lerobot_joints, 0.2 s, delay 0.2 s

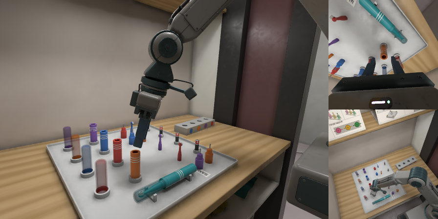R joints -34 34 15 105 -17 29 14, 450 396 121, 17 17 -97, -71 70 0, 45. Torso joints 584. Base. Camera 102 627 284, 73 -65 -21, -66 -75 3
{"j1.pos": -34.0, "j2.pos": 34.0, "j3.pos": 14.9, "j4.pos": 104.7, "j5.pos": -17.4, "j6.pos": 29.3, "j7.pos": 14.3, "grip.pos": 41, "t1.pos": 584.1, "forward.pos": 0.0, "left.pos": 0.0, "turn_left.pos": 0.0}

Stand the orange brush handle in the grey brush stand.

{"j1.pos": -36.3, "j2.pos": 39.4, "j3.pos": 12.5, "j4.pos": 103.5, "j5.pos": -19.1, "j6.pos": 24.8, "j7.pos": 16.1, "grip.pos": 41, "t1.pos": 584.1, "forward.pos": 0.0, "left.pos": 0.0, "turn_left.pos": 0.0}
